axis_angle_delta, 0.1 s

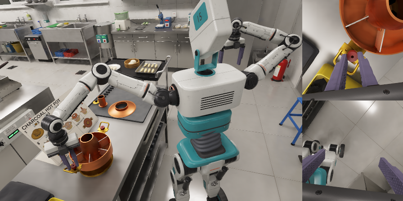R 299 -308 329, 0 0 -100, 0 -100 0, 128. L -60 719 155, -1 1 -100, 24 -97 -1, 24. Base. Camera -675 431 859, 81 -15 -57, -24 -97 -8

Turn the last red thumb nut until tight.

right position: 0.0 -0.1 0.0
left position: 0.0 -0.5 0.0; rotation: -0.42 -0.15 0.89 1.1; gripper: 0.0
base: 0.0 0.0 0.0
